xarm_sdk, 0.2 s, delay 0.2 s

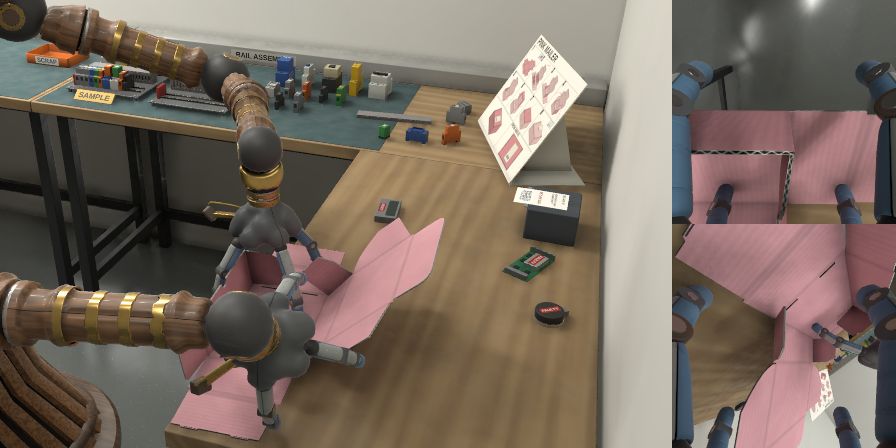R 846 -220 956, -7 73 -68, -5 68 73, 195, tips 0 -110 179, 110 0 179, 0 109 179, -110 0 179. L 704 69 863, 5 0 -100, -75 66 -3, 195, tips 0 110 179, 109 0 179, 0 -111 178, -112 1 178. Base. Camera 1182 -1114 1707, -25 84 -49, 96 30 2
right.set_servo_cartesian([845.9, -219.9, 956.0, 132.9, -0.3, -175.2])
right.set_gripper_position(850)
right.move_thumb(0.0, -109.6, 178.7)
right.move_index(109.7, 0.3, 178.8)
right.move_middle(0.1, 109.4, 179.1)
right.move_ring(-109.6, -0.3, 179.1)
left.set_servo_cartesian([703.7, 68.6, 862.9, -178.1, 1.8, -131.0])
left.set_gripper_position(850)
left.move_thumb(0.0, 109.6, 178.7)
left.move_index(109.1, 0.0, 179.0)
left.move_middle(0.4, -111.3, 178.3)
left.move_ring(-111.7, 0.6, 178.1)
base.move(0.0, 0.0, 0.0)

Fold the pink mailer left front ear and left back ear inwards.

right.set_servo_cartesian([813.0, -176.1, 953.9, 133.0, 0.0, -171.4])
right.move_thumb(0.0, -109.5, 178.7)
right.move_index(109.5, 0.4, 178.9)
right.move_middle(-0.5, 108.9, 178.9)
right.move_ring(-109.5, -0.3, 179.2)
left.set_servo_cartesian([703.6, 69.6, 853.9, -180.0, -0.1, -131.1])
left.set_gripper_position(812)
left.move_thumb(0.0, 110.2, 178.8)
left.move_index(109.1, -0.5, 179.4)
left.move_middle(-3.6, -103.4, 181.2)
left.move_ring(-101.7, -6.4, 181.1)
base.move(-0.1, 0.0, 0.0)
